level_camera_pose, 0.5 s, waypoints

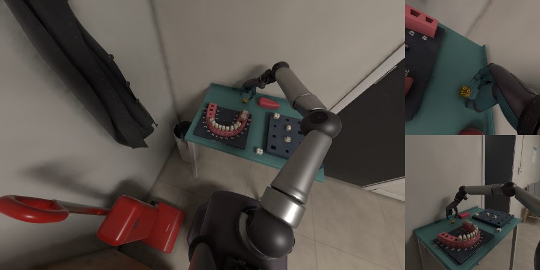R 272 571 671, 0 100 0, -77 0 64, 26, tips 15 19 124, 15 75 126, 6 43 74, -10 40 66, -21 39 60. Base. Camera 1416, 0 83 56, 100 0 0
R568643418500600500423500564026t500500500i500500500m500500500r500500500l500500500 B500500500

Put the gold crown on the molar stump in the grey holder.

R568650417500600500422500563016t501506500i500492500m500501500r499500500l500500501
